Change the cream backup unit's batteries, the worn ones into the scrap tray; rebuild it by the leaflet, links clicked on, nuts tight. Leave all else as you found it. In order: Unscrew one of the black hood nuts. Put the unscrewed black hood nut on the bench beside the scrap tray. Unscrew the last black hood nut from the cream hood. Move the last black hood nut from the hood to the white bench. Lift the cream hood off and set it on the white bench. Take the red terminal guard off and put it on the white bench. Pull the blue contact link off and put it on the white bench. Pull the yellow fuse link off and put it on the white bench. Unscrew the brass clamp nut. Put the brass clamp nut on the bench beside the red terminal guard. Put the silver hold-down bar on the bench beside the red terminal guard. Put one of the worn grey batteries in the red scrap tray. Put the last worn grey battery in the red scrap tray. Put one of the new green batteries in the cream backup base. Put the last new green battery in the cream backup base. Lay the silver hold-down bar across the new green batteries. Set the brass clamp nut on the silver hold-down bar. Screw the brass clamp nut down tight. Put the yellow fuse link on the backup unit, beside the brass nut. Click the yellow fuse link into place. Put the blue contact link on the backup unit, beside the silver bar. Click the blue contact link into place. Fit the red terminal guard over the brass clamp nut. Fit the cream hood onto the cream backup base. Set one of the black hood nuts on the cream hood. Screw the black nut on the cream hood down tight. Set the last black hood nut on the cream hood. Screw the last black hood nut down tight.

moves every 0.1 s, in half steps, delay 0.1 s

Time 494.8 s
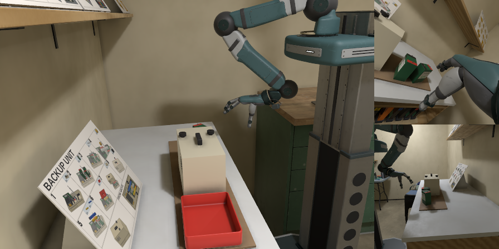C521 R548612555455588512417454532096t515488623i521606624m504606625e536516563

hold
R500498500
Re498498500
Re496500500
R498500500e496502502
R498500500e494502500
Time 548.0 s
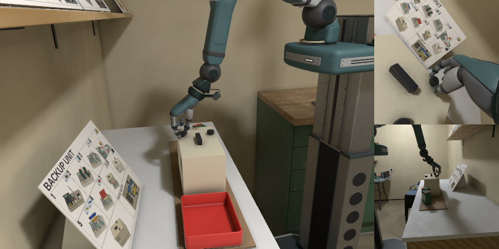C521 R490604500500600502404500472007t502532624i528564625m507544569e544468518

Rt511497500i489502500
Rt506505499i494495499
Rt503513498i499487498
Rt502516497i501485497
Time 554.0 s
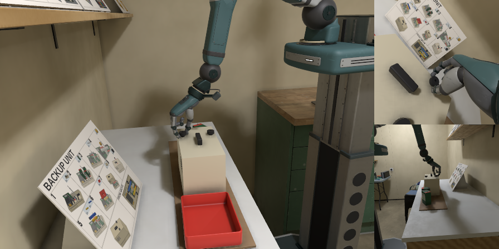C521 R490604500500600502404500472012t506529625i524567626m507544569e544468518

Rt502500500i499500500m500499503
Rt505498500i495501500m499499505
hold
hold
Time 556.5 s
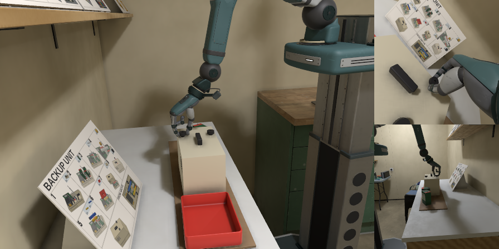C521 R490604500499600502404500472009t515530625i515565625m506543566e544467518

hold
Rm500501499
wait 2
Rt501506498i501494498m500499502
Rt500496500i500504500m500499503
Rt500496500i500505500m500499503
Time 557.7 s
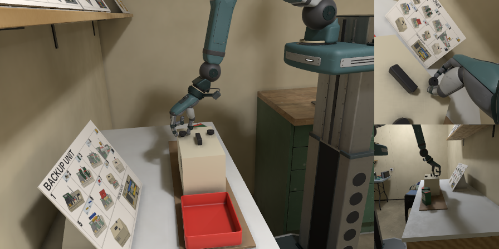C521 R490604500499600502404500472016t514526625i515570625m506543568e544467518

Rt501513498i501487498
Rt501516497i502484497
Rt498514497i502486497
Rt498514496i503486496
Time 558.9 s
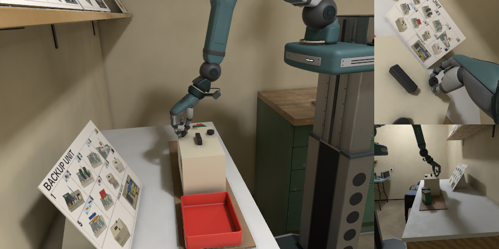C521 R490603500499600502404500472003t504534625i526561626m506543570e544467518

Rt495500500i505500500
Rt495499499i504502499
Rt500496499i499504499
Rt507493500i493507500
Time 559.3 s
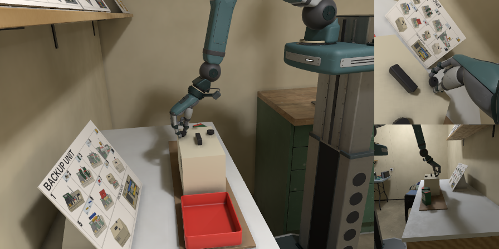C521 R490604500500600502404500472003t498534625i531561625m506543570e544467518

Rt513492500i488507500
Rt514494500i488505500
Rt509500499i492499499
Rt505509498i497491498
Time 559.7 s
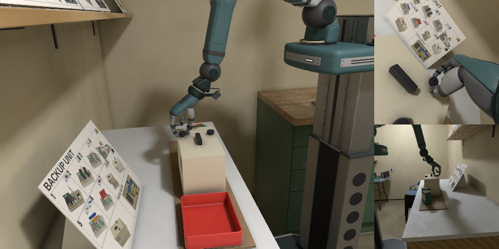C521 R490604500500600502404500472014t512527625i517569625m506543570e544467518

Rt502515497i500485497
Rt499515497i502485497
Rt498514497
Ri503486496
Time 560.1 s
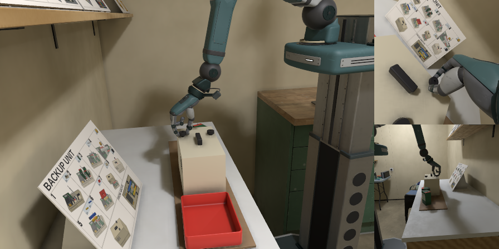C521 R490604500499600502404500472008t513530624i516564625m507543570e544467518

Rt498515497i503486496
Rt498516497i504485496
Rt498517497i504485496
Rt499518497i504484496
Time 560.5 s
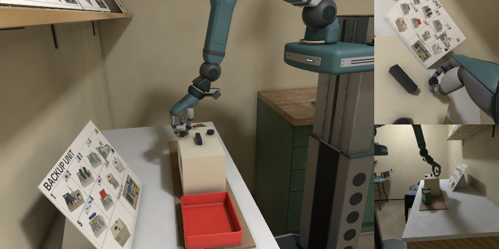C521 R490603500499600502404500472007t509531625i520564626m506543570e544467518

Rt500518497
Ri499484495
Rt496503499i502497499
Rt496500500i504500500
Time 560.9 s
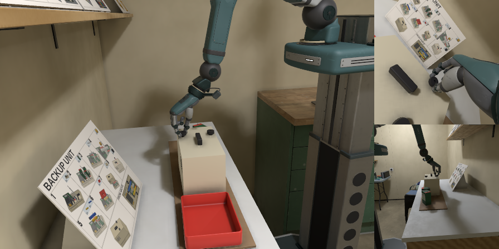C521 R490603500499600502404500472002t503535625i527560626m506543570e544467518

Rt495499500i504501500
Rt499497500i502503500
Rt505494500i496506500
Rt511492500i489508500
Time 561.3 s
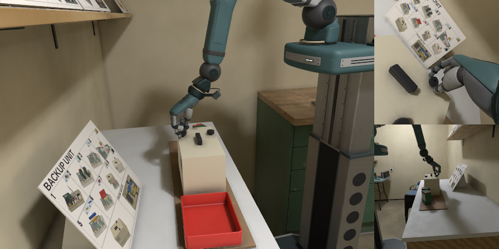C521 R490604500500600502404500472004t499533625i530562626m506543570e544467518

Rt514493500i486506500
Rt511498499i490501499
Rt506506499i495494499
Rt503513497i500487497
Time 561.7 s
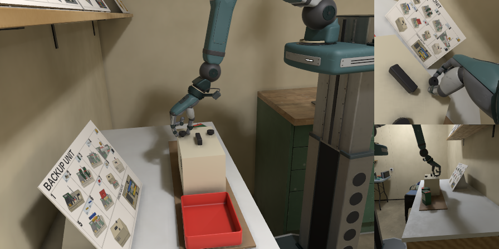C521 R490604500500600502404500472013t514527624i516568625m506543570e544467518

Rt502516497i502485497
Rt498514497i502486497
Ri502486496
Rt498515496i503486496
Rt498515496i504485495
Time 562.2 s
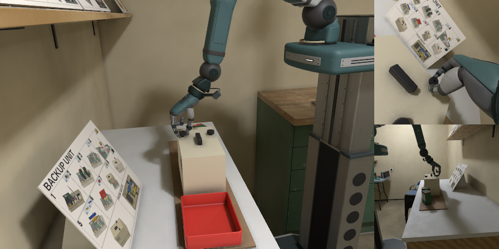C521 R490604500499600502404500472008t513530625i516564626m506543570e544467518

Rt498516496i504485495
Rt498517497i503485496
Rt499518497i502484496
Ri501484496
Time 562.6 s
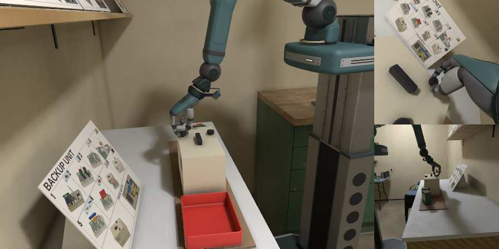C521 R490604500499600502404500472006t507532625i522563625m506543570e544467518

Rt503517497
Rt496502500i503499500
Rt495499500i504502500
Rt496498500
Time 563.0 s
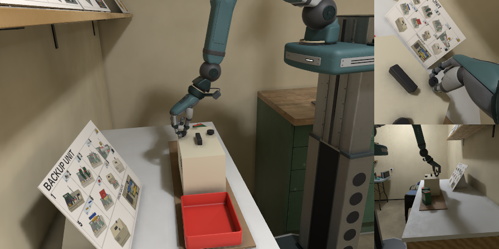C521 R490603500499600502404500472001t501535625i528560626m506543570e544467518

Rt502495500i498505500
Rt509493500i492507500
Rt514493500i487507500
Rt512495499i488504499
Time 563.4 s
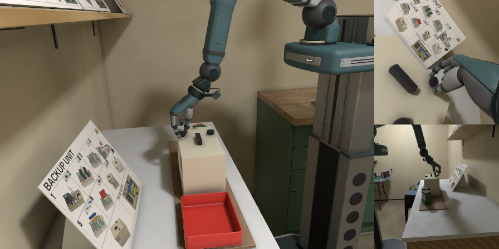C521 R490604500500600502404500472008t502531625i527565626m506543570e544467518

Rt508502499i493497499
Rt504510498i498489498
Rt502515497i501485497
Rt499515497i502485497
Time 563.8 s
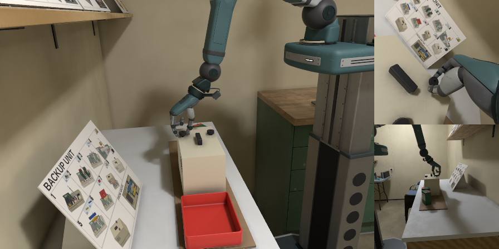C521 R490604500500600502404500472010t514529624i516566625m506543570e544467518

Ri502486496
Rt498515497i503486496
Rt498515496i504485495
Rt498516496i505485495
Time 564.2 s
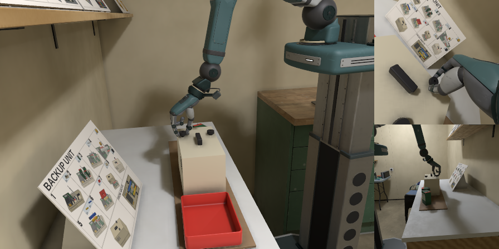C521 R490604500499600502404500472008t512530625i516564626m506543570e544467518

Rt498517496
Rt499518497i502484496
Rt501518497
Ri499484495
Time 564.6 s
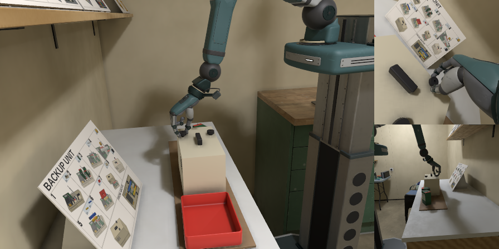C521 R490604500500600502404500472005t506532625i523562626m506543570e544467518

Rt496503499i503497499
Rt495500499i505499499
Rt495499500i505501500
Rt500496500i501503500
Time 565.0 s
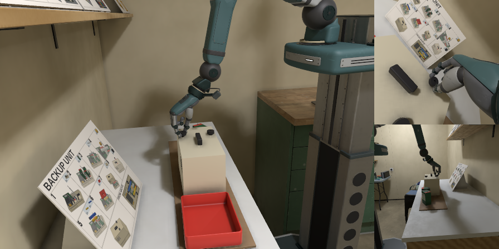C521 R490604500499600502404500472002t500535624i529560626m506543570e544467518

Rt506494500i494507500
Rt512493500i488508500
Rt514494500i487506500
Rt510499500i491500500
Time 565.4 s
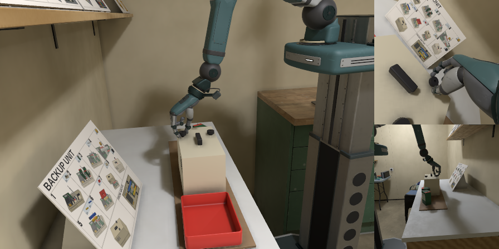C521 R490604500500600502404500472010t505530625i524567626m506543570e544467518

Rt505507499i496492499
Rt502514497i500485497
Rt502515496i502485496
Rt498514496i502486496
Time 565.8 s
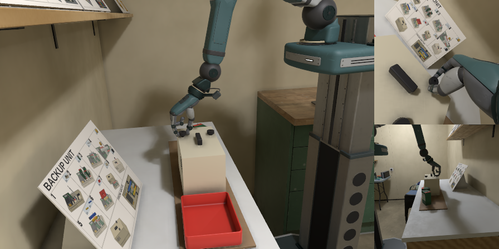C521 R490604500500600502404500472009t514530625i515565625m506543570e544467518

Ri503486496
Rt498515497
Rt498516497i504485496
Rt498517497i504485496
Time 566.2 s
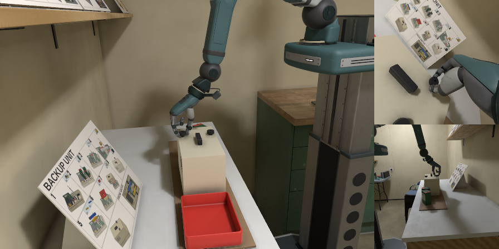C521 R490604500499600502404500472008t511531625i518564625m506543570e544467518

Rt498517497i503484496
Rt500518497i502484495
Ri500484495
Rt503517497
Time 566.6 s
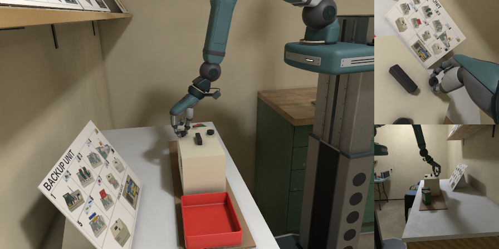C521 R490604500499600502404500472003t504534625i526561626m506543570e544467518

Rt496501500i503499500
Rt495498500i504502500
Rt497497500i502503500
Rt503495500i497506500
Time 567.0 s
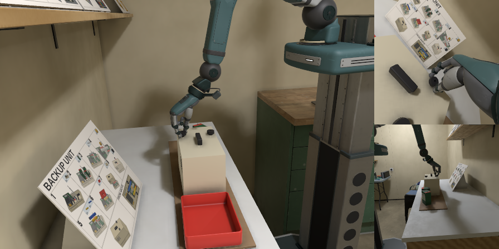C521 R490604500499600502404500472003t499534625i530561626m506543570e544467518

Rt510493500i491507500
Rt514493500i487506500
Rt512496499i489502499
Rt507503499i494496499
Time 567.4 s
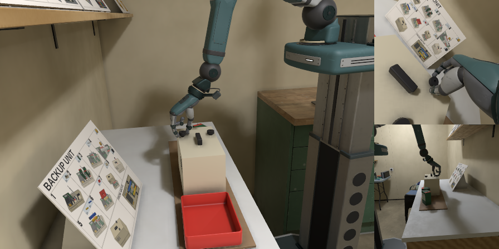C521 R490604500499600502404500472013t510527625i519568626m506543570e544467518

Rt503512498i499488498
Rt502516497i501485497
Rt498515496i502485496
hold
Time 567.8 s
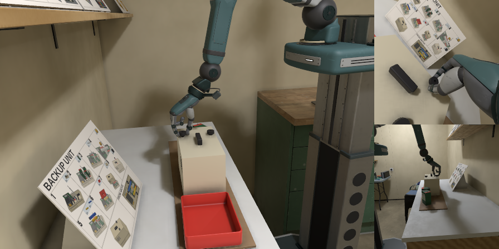C521 R490604500499600502404500472009t514530625i515565625m506543570e544467518

Rt498515496i503486496
Rt498515496i504485496
Rt498516497i505485496
Rt498517497i504484496
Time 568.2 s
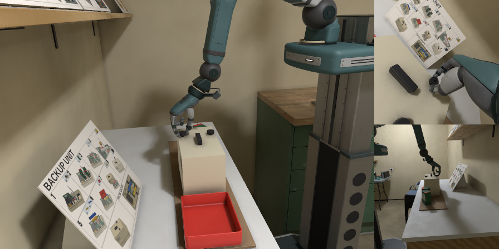C521 R490604500499600502404500472008t511531625i519564626m506543570e544467518

Rt499518497
Rt501518497i500484495
Rt503518497i499484495
Rt496503499i503497499
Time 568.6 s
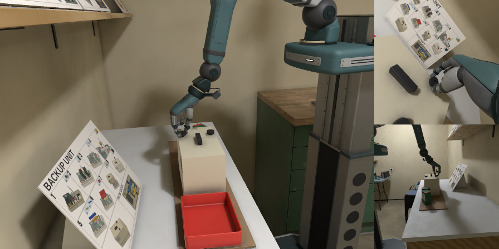C521 R490604500499600502404500472003t504534625i526561626m506543570e544467518

Rt495500500i504500500
Rt496498500i503502500
Rt501495500i500504500
Rt507493500i493507500
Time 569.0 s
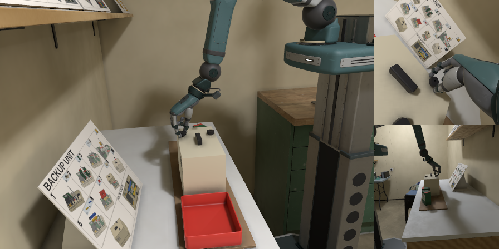C521 R490604500500600502404500472003t498534625i530561626m506543570e544467518

Rt513492500i488507500
Rt513494500i487505500
Rt509501499i492499499
Rt505509498i497491498
